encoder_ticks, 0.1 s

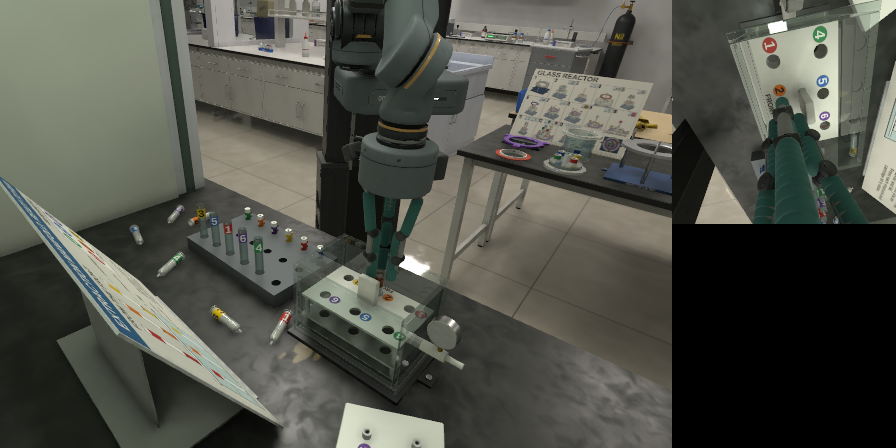R joints 38 -34 48 101 -12 36 -83, 571 -126 131, 0 -2 -100, 95 -30 1, 19. Torso joints 865. Camera 1062 -300 485, -86 17 -48, 17 98 5
2476,1659,2595,3197,1913,2457,1103,19,865

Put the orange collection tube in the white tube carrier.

2474,1663,2552,3201,1903,2502,1086,19,865
